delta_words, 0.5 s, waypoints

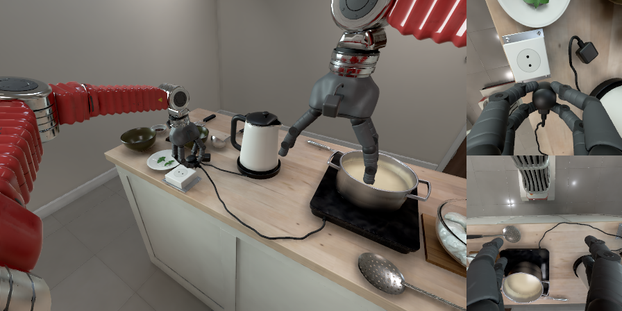R 168 224 329, 0 100 0, -84 0 54, 126, tips 18 -74 147, 18 74 147, -18 74 147, -18 -74 147. L -145 442 629, 12 99 6, 71 -13 69, 18, tips 19 17 146, 18 -17 146, -18 -14 146, -18 15 146. Head 33 34. Camera 544, 0 56 83, 100 0 0

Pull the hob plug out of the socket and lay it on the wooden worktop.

R right 1 L right 90 down 23 near 27 tipaway 9 cw 28 tipright 14 close 15t499468482i500546469m500545467r500456467
